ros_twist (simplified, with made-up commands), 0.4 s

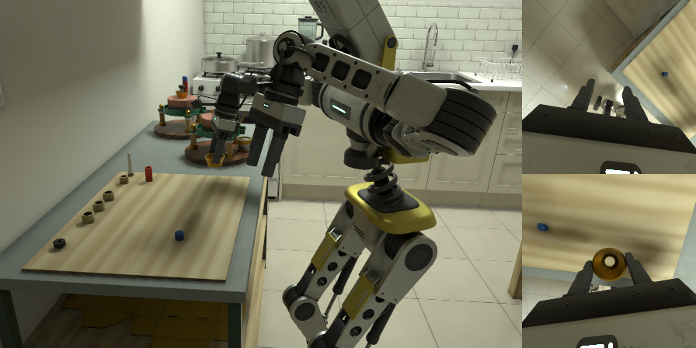R 406 -178 155, 26 0 -96, -2 -100 -1, 57. L 398 281 294, 30 6 -95, 21 -98 0, 50. Base. Camera 604 1006 575, -26 -89 -37, -96 27 2

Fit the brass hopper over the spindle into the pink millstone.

right_twist: {linear: {x: -0.062, y: -0.227, z: 0.064}, angular: {x: -0.01, y: 0.01, z: -0.53}}
right_gripper: {position: 0.047}
left_twist: {linear: {x: 0.000, y: 0.000, z: 0.000}, angular: {x: 0.00, y: 0.00, z: 0.00}}
left_gripper: {position: 0.050}
cmd_vel: {linear: {x: 0.000, y: 0.000}, angular: {z: 0.000}}
